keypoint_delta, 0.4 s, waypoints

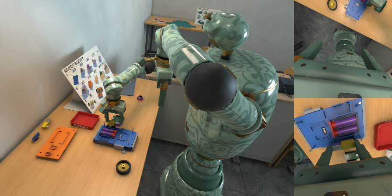R -113 642 688, 1 100 0, -98 1 22, 64. L 84 378 575, 0 100 0, 1 0 100, 110. Base. Camera 728, 5 57 82, 100 -9 0

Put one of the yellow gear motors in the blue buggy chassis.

R498505499488500501507499496 L500500501 B500500500
